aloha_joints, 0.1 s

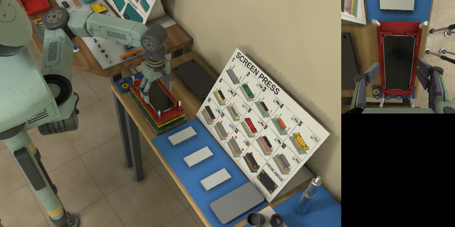R joints -71 98 75 128 74 96 30, 587 38 90, 0 0 -100, -100 -2 0, 89. Torso joints 529. Camera 154 -799 1099, 32 55 -77, 86 -51 -1
[-1.242, 1.717, 1.309, 2.231, 1.294, 1.683, 0.522, 0.74, 0.529]

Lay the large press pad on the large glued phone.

[-1.142, 1.796, 1.264, 2.203, 1.208, 1.676, 0.297, 0.78, 0.529]
